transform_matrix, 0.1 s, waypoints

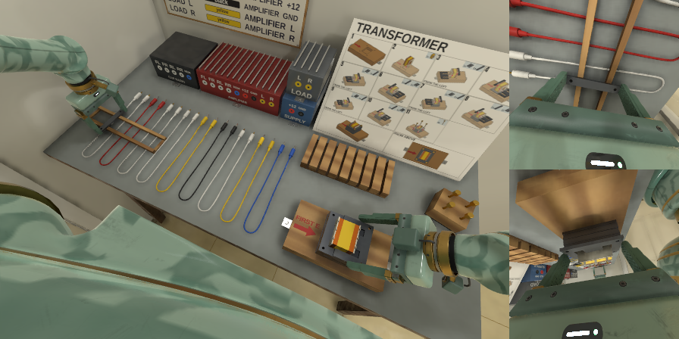R 329 -117 81, 0 70 -71, -100 0 0, 95. L 396 650 24, 0 0 -100, -100 5 0, 95. Base. Head 25 60. Camera 128 29 576, 46 22 -86, 43 -90 0
right matrix: 0.002 -1.000 0.000 0.329 -0.712 -0.002 0.702 -0.117 -0.702 -0.001 -0.712 0.081; gripper: 0.095
left matrix: -0.052 -0.999 -0.002 0.396 -0.999 0.052 0.000 0.650 0.000 0.002 -1.000 0.024; gripper: 0.095
base: 0.000 0.000 0.000
head: 0.442 1.039

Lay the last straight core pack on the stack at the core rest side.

right matrix: 0.006 -1.000 -0.005 0.329 -0.706 -0.008 0.708 -0.104 -0.708 0.000 -0.706 0.081; gripper: 0.085
left matrix: -0.052 -0.999 0.000 0.396 -0.999 0.052 -0.001 0.650 0.001 0.000 -1.000 0.025; gripper: 0.085
head: 0.444 1.037
